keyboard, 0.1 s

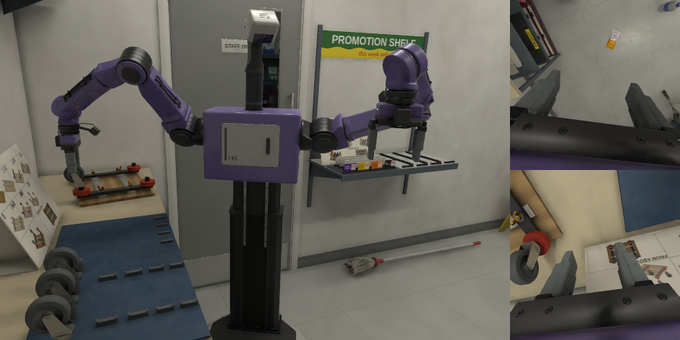R -651 351 1240, -1 100 1, 28 1 -96, 56. L 337 193 832, 0 100 0, 99 0 -13, 94. Base. Camera 550, 0 27 96, 100 -2 0

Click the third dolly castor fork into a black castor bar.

R> d11 s25
